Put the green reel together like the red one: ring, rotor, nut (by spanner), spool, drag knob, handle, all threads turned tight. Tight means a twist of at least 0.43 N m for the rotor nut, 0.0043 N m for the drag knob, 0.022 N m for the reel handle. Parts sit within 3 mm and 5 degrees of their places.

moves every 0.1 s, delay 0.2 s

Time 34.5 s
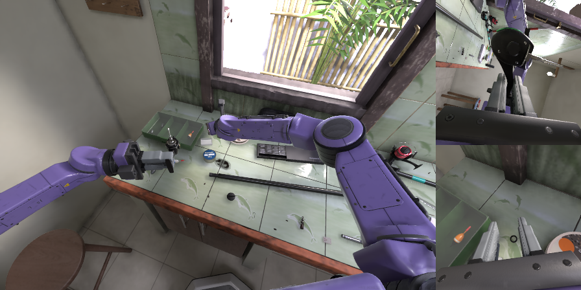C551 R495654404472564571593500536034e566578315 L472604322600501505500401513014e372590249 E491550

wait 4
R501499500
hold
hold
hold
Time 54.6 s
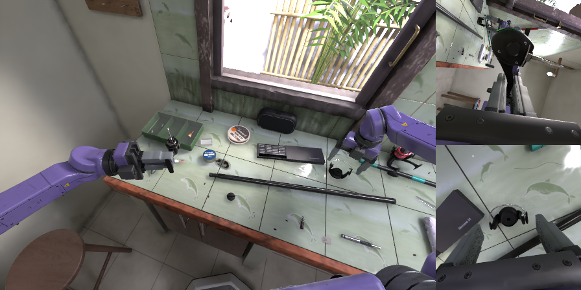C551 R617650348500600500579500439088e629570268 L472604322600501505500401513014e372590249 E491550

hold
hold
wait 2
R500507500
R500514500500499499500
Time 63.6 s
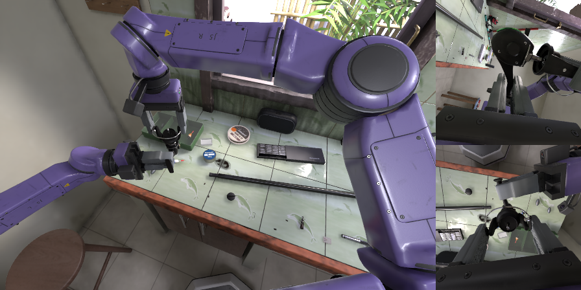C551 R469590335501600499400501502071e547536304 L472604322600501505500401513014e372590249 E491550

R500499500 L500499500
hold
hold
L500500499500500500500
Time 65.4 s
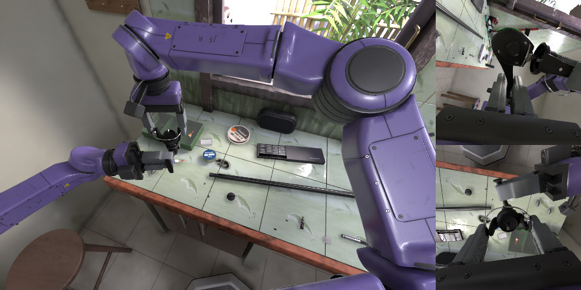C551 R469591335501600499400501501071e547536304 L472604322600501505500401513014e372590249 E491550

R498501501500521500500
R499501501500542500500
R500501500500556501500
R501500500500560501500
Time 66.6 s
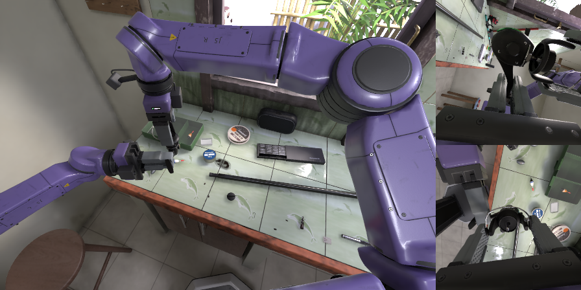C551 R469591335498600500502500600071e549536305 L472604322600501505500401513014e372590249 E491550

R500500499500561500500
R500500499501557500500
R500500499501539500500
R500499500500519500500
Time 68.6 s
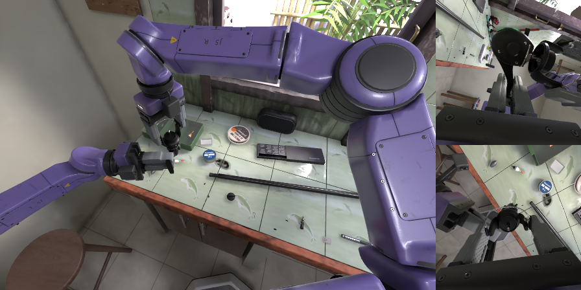C551 R470592335498600502565500576071e549536304 L472605322600502505501401515014e372590250 E491550

R501503501500495499500
R501503501501494499500
R501504500501494499500
R500504499501494500500
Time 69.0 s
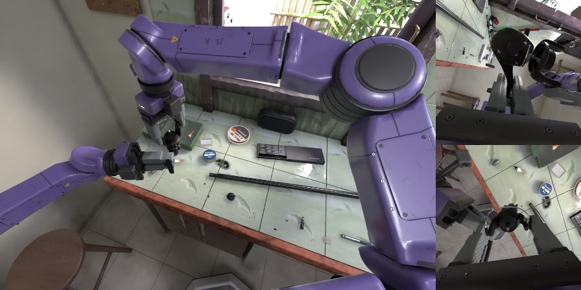C551 R470592336498600501559500580071e549536304 L472604322600502505501401515014e372590250 E491550

R500503499500494500500
R500503499500494500500
R500503499500495500500
R499504498500493499500
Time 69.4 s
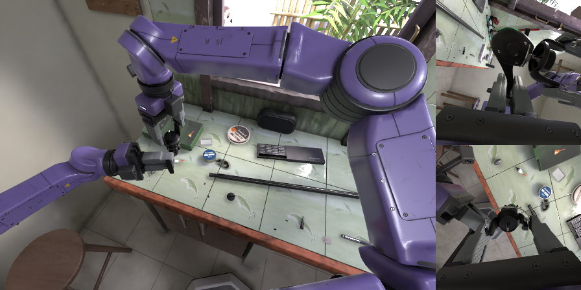C551 R470592335498600502553500585071e549536304 L472604322600502505501401515014e372590250 E491550

R499504497500489499500
R499503497500485499500
R500503499500483500500
R501503500499486500500
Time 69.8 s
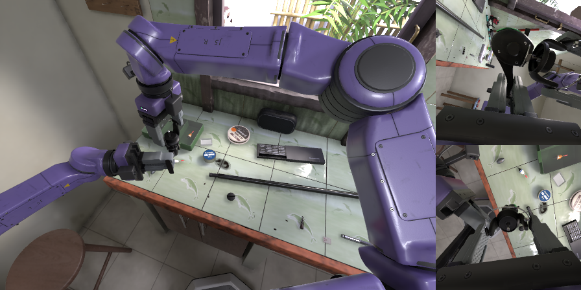C551 R469592335498600502544499590071e549536304 L472604322600501505501401515014e372590249 E491550

hold
R501503501500497500500
R500503500
hold
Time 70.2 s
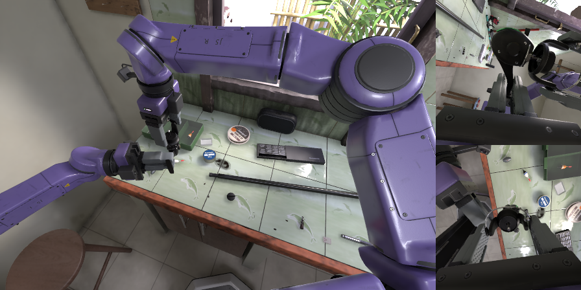C551 R469592335498600501530500595071e549536304 L472604322600502505501401515014e372590249 E491550

L500498499
R501503501500497500500
R501503502500491500500
R501503502500486500500
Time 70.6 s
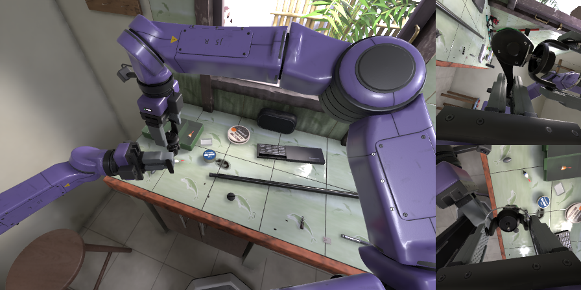C551 R469592335498600501530499595071e549536304 L472604322600501505501401515014e372590250 E491550

R501503500500484499500
R500503498500484499500
R500503496501483500500
R500503497500483500500
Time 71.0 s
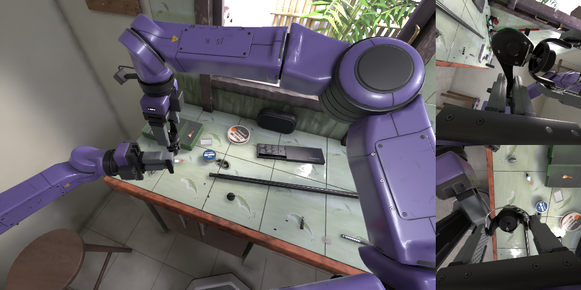C551 R470592335498600501514500599071e549536305 L472604322600502505501401515014e372590249 E491550

R501503499500483500500
R501502501499484500500
R500502503500483500500
R500502502500483500500
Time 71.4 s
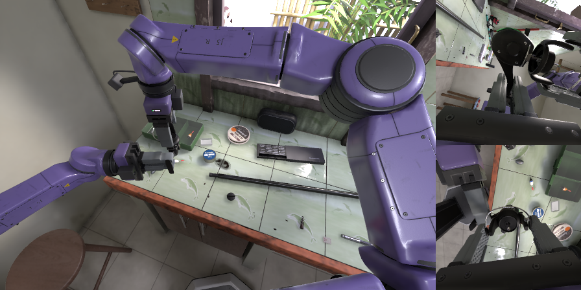C551 R470592335497600501493499600071e549536305 L472604322600502505501401514014e372590250 E491550

R500503500501483500500
R501503498500483500500
R502502497500483500500
R502502497500483499500
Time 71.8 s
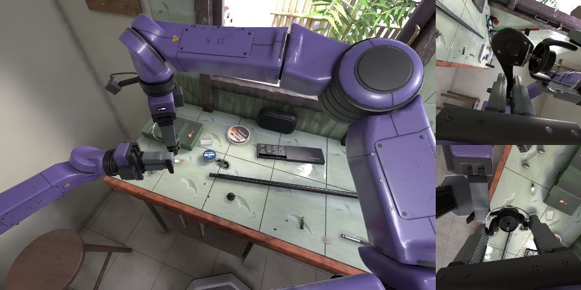C551 R470592335497600500472499596071e550537305 L472604322600501505501401514014e372590249 E491550

R501502499500483499500
R500502501500487499500
R499502501500492500500
R500502500500497500500
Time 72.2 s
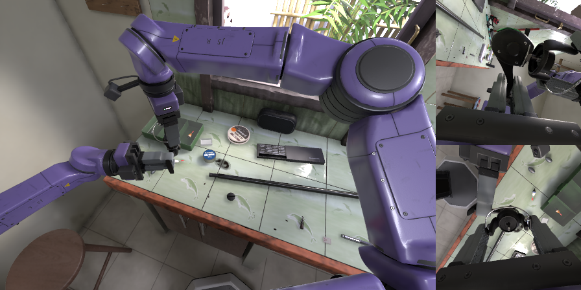C551 R470592335497600500453499588071e550537305 L472604322600502505501401514014e372590250 E491550

hold
R501502500
hold
R500502501500497500500
R499502501500491500500
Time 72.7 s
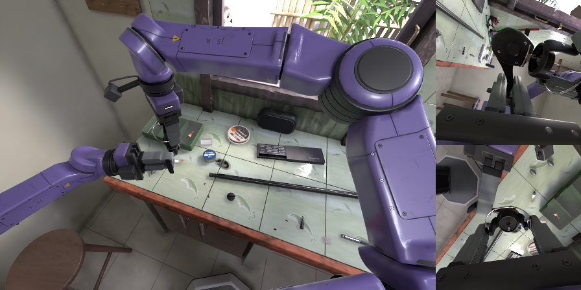C551 R470592335497600499449499586071e549537305 L472604322600501505501401514014e372590250 E491550

R499501501500486500500
R500501499500484500500
R501502498501484500500
R503502497501484500500
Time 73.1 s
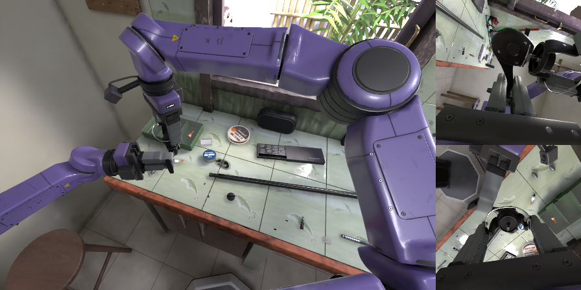C551 R469592335497600499438499578071e549537305 L472604322600501505500401514014e372590249 E491550

R502501498500483500500
R501501500499483499500
R499501501499483499500
R497502501500483500500
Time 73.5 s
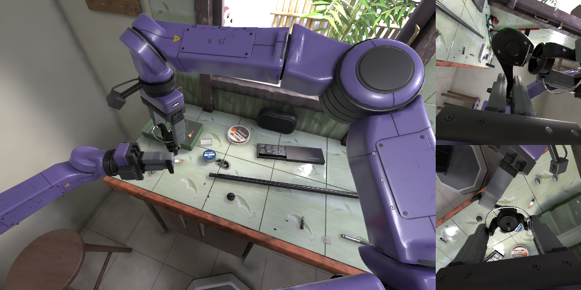C551 R470592335497600499424498566071e550537305 L472604322600501505501401514014e372590250 E491550

R498501501500483500500
R500501499500483500500
R502501499500484500500
R504501498501484500500
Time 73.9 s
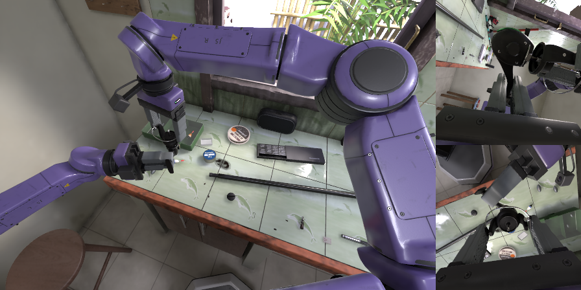C551 R469592335498600498412499548071e549537305 L472604322600501505500401514014e372590249 E491550

R503501499500483500500
R501501500500483500500
R499501500500486500500
hold
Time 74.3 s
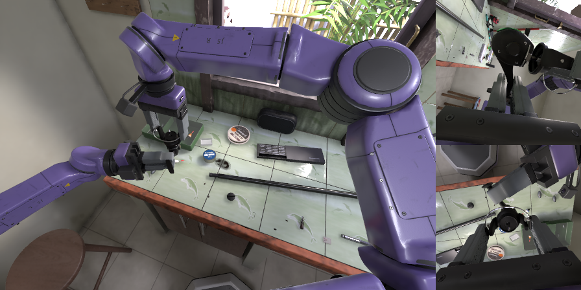C551 R470592335498600498404499529071e549537305 L472604322600501505501401514014e372590250 E491550

hold
hold
R500501500500499500500
R499501500500494500500
R498501500500489500500
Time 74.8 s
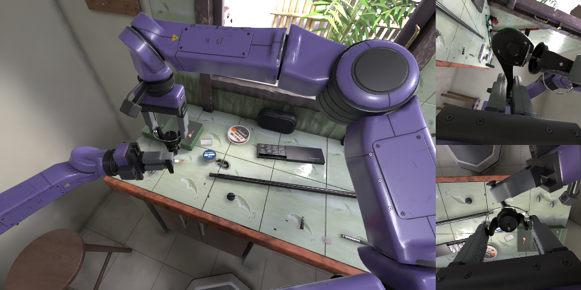C551 R470592335498600498402498520071e549537305 L472604322600501505500401514014e372590250 E491550

R499501499500485500500
R501501499500484500500
R503501499500483500500
R504501500500483500500
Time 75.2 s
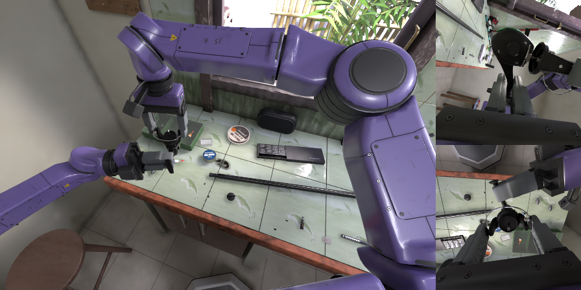C551 R469592335498600498400498506071e548538305 L472604322600501505500401514014e372590249 E491550

R502501500500484499500
R499501500500484499500
R497501499500484499500
R497501499500483500500
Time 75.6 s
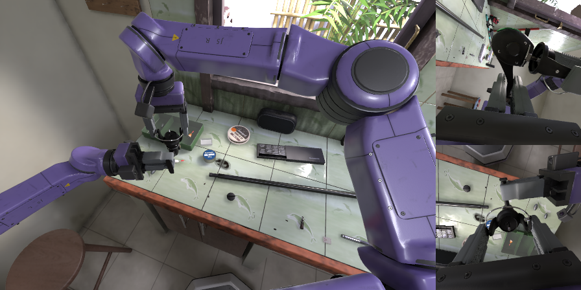C551 R470592335498600497401498488071e549538305 L472604322600501505501401514014e372590250 E491550

R499501499500483500500
R501501500500484500500
R502501500
R501501500500495500500
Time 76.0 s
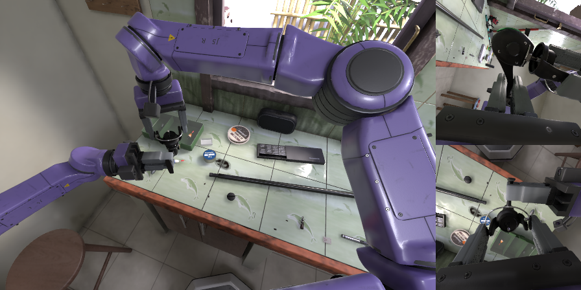C551 R469592335500600497406499467071e548538305 L472604322600501505500401514014e373590249 E491550

hold
hold
hold
R500501500
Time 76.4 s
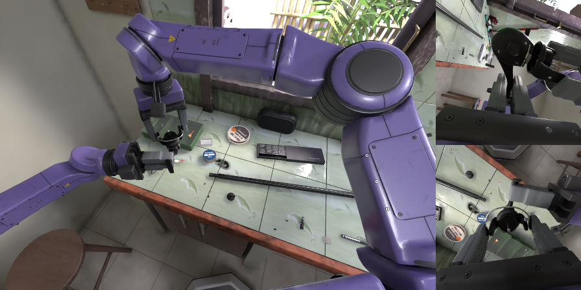C551 R470592335500600497409499458071e548538305 L472604322600501505500401513014e372590249 E491550

R500502500
R499503500
R498502500
R499501500
R501500500
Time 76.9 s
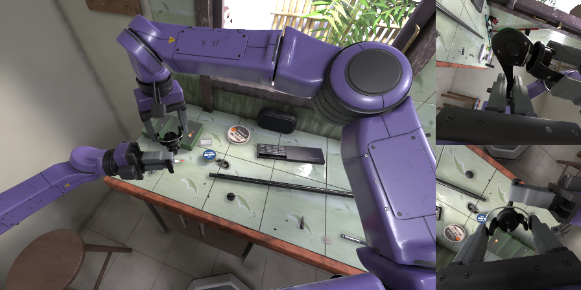C551 R469593335500600497409499458071e547538305 L472604322600501505500401513014e372590249 E491550

R503500500
R504500501
R502500501
R500500500
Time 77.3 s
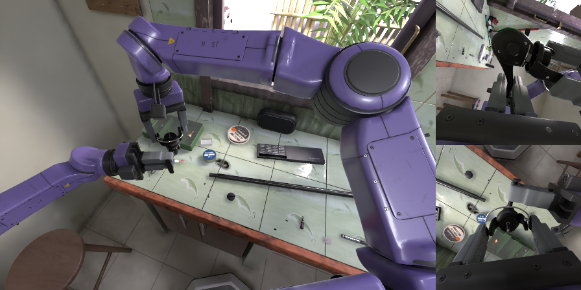C551 R470593335500600497409499458071e548538305 L472604322600501505500401514014e373590249 E491550

R499500498
R498500497
R499499498
R501500500
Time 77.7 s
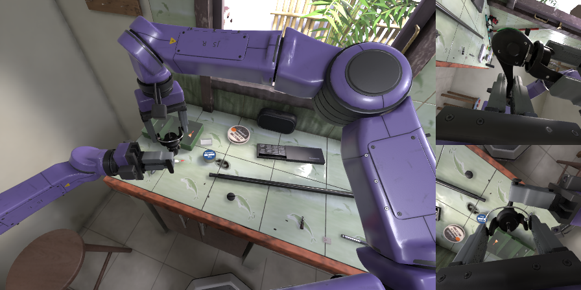C551 R470593335500600497409499459071e548538305 L472604322600501505500401514014e372590249 E491550

R501502501
R501504501
R501505500
R500505500
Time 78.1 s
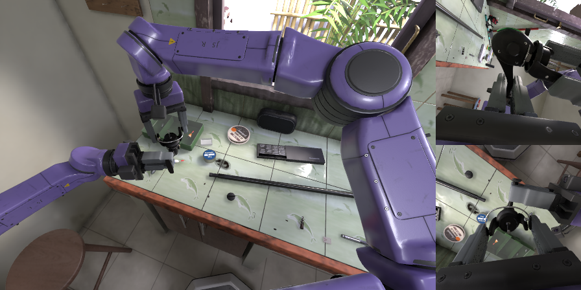C551 R469593335500600498409499458071e548538305 L472604322600501505500401513014e372590250 E491550

hold
hold
hold
R501499499499523500500
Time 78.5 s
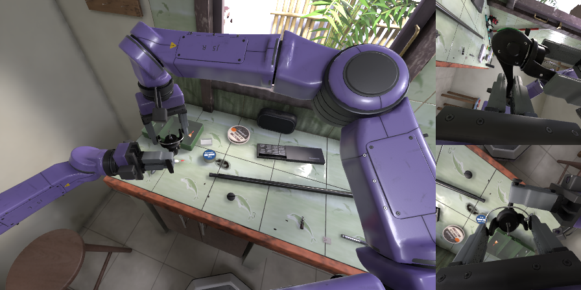C551 R469595335500600498409499459071e548539306 L472604322600501505500401514014e372590249 E491550

R501499499499545500500
R500499499499559500500
R500499500500561500500
R500499500500562499500
